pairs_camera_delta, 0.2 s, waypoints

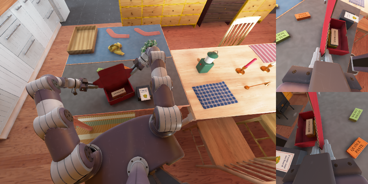R -58 -172 907, -67 62 40, -45 -77 44, 18. L -341 -51 843, 70 5 72, 42 78 -46, 17. Base. Camera 847, -1 -49 -87

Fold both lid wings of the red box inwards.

R: position x=-5 y=+5 z=+3 | L: position x=+3 y=+0 z=+4 rotation rx=+0.0 ry=+0.0 rz=-0.1 | base forward=+0 left=+0 turn_left=+0.0
